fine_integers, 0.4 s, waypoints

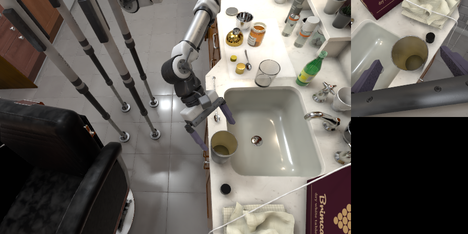R 488 -640 1028, 44 -59 -68, -80 -60 0, 110. Camera 390 -857 1565, -4 48 -88, 99 -10 -9
48775,-63963,102803,23134,-11551,10148,11000

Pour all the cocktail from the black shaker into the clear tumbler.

50493,-65854,96763,23122,-11547,10160,11000
